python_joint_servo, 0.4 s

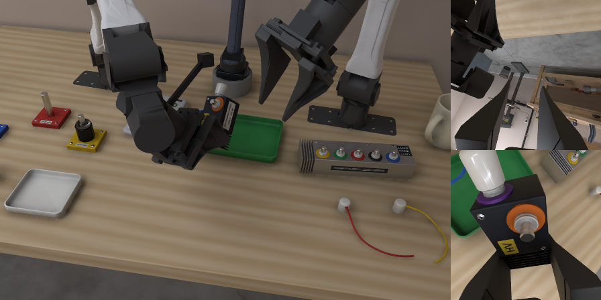R joints 36 34 77 65 55 55, 314 40 897, -30 50 -81, 38 84 38, 50. L joints 18 -7 93 52 74 -2, 384 151 1037, 53 -45 -72, 49 86 -18, 42. Camera 875 193 1385, -73 -17 -67, -24 97 2
right.servo_j([0.623, 0.596, 1.346, 1.139, 0.955, 0.966])
right.gripper.move(0.050)
left.servo_j([0.306, -0.120, 1.618, 0.915, 1.297, -0.034])
left.gripper.move(0.042)

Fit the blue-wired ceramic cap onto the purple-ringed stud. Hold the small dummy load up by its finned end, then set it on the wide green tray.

right.servo_j([0.774, 0.609, 1.251, 1.201, 1.105, 0.592])
right.gripper.move(0.040)
left.servo_j([0.285, -0.108, 1.602, 0.925, 1.281, -0.051])
